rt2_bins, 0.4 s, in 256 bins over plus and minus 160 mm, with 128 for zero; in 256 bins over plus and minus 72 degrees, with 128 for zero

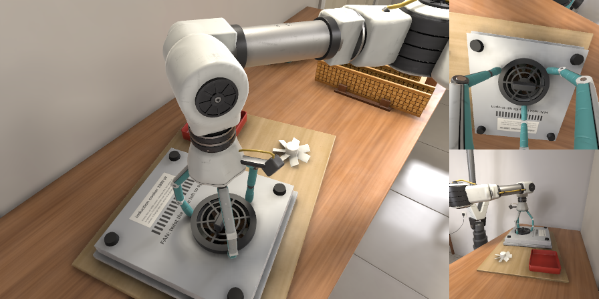R 528 17 70, 0 0 -100, 0 100 0, 114, tips 0 -64 199, 54 31 199, -55 32 199. Camera 290 193 553, 54 -44 -72, -67 -74 -6

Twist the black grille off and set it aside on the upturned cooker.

0 128 128 128 128 128 128 117 128 162 122 84 103 117 172 103 117
